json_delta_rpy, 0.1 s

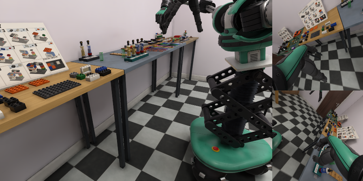R 501 -161 1013, 2 5 -100, 16 98 5, 23, tips 15 27 124, 24 66 125, 6 66 125, -10 40 66, -22 39 60. L 361 432 1021, -1 0 -100, -98 -19 1, 96, tips 15 12 123, 21 -106 124, 4 -106 125, -13 -107 122, -28 -104 102. Base. Camera 352 995 1042, 28 -87 -41, -96 -29 -3

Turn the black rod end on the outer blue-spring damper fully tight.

{"right": {"position": {"x": -2.2, "y": 1.5, "z": -7.3}, "rotation": {"roll": -0.9, "pitch": 0.0, "yaw": 3.8}, "grip": 0.26}}
